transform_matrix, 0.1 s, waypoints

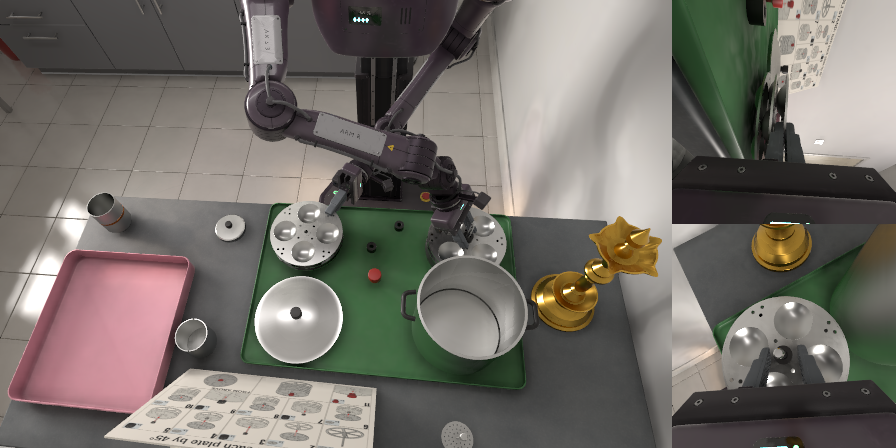R 416 217 80, 22 46 -86, 90 -43 0, 36. L 354 -111 51, 90 -44 0, 0 0 100, 2. Base. Camera 896 27 996, -47 -11 -88, -10 99 -7
right matrix: 0.376 0.901 0.217 0.416 0.777 -0.434 0.456 0.217 0.504 -0.003 -0.863 0.080; gripper: 0.036
left matrix: 0.439 -0.001 0.898 0.354 0.898 0.001 -0.439 -0.111 -0.001 1.000 0.001 0.051; gripper: 0.002
base: 0.000 0.000 0.000

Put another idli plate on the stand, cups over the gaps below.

right matrix: 0.366 0.906 0.212 0.411 0.782 -0.423 0.458 0.210 0.505 -0.002 -0.863 0.114
left matrix: 0.448 0.004 0.894 0.354 0.894 -0.002 -0.448 -0.105 0.000 1.000 -0.004 0.081; gripper: 0.000
base: 0.000 -0.001 -0.001
